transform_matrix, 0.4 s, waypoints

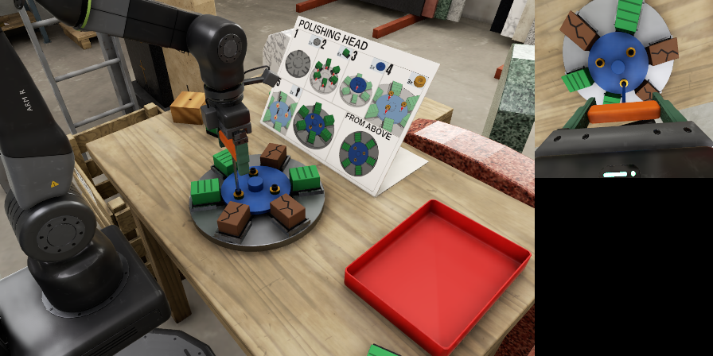R 395 -61 152, -1 0 -100, -22 -98 1, 95. Base. Camera 66 -642 631, 44 63 -64, 79 -61 -6
matrix: 0.976 -0.220 -0.005 0.395 -0.220 -0.976 -0.004 -0.061 -0.004 0.005 -1.000 0.152; gripper: 0.095
base: 0.000 0.000 0.000

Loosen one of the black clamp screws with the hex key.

matrix: 0.582 -0.813 -0.002 0.394 -0.813 -0.582 -0.002 -0.061 0.000 0.003 -1.000 0.162; gripper: 0.085
